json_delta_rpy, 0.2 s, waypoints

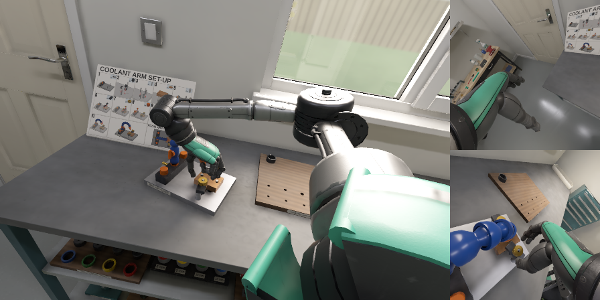R 422 -439 105, 0 0 -100, -72 -69 0, 42, tips 15 18 124, 24 75 126, 6 76 126, -10 41 66, -22 39 60. L 556 -38 488, 0 0 -100, -100 0 0, 96, tips 15 12 123, 21 -106 124, 4 -106 125, -13 -107 122, -28 -104 102. Base. Head -53 26. Camera 135 -74 489, 45 -72 -53, -79 -60 14

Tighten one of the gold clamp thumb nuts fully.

{"right": {"position": {"x": 0.1, "y": -0.9, "z": -1.5}, "rotation": {"roll": -0.4, "pitch": -0.3, "yaw": -0.1}, "thumb": {"thumb_x": 0.3, "thumb_y": -0.8, "thumb_z": 0.0}, "index": {"index_x": 0.0, "index_y": 0.2, "index_z": 0.0}, "middle": {"middle_x": 0.0, "middle_y": 0.2, "middle_z": 0.1}, "ring": {"ring_x": 0.0, "ring_y": 0.1, "ring_z": 0.1}, "little": {"little_x": 0.3, "little_y": 0.0, "little_z": 0.0}}, "left": {"position": {"x": -0.4, "y": -0.1, "z": 0.3}}}
